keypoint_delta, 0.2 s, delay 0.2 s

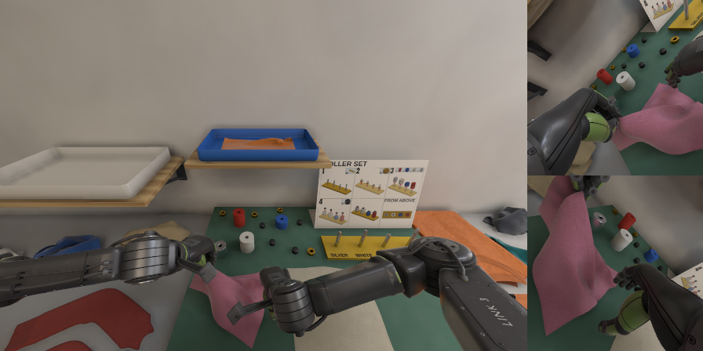R 15 561 258, 0 100 1, -21 -1 98, 74, tips 15 2 125, 21 92 125, 4 92 126, -12 92 121, -27 91 109. L -154 475 291, 0 100 2, -27 2 -96, 0, tips 15 -53 119, 22 -58 126, 4 -56 125, -12 -50 122, -28 -52 109. Base. Head 0 32. Camera 613, 0 52 85, 100 0 0

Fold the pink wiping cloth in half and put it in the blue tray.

R495500503500500496498500505t500500500i500500500m500501500r500500500l499503499 L506494512499500499499500499t506474482i497525488m501513493r500499500l500499500 E501500
